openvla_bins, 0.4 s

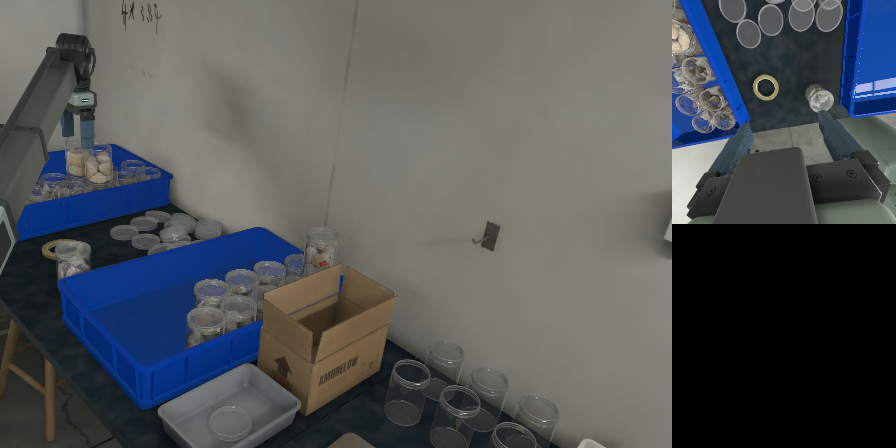R -650 -217 1483, -14 90 41, 72 37 -58, 94. Camera 852, 14 -90 -41

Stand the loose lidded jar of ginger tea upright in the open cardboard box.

133 197 102 128 128 128 255
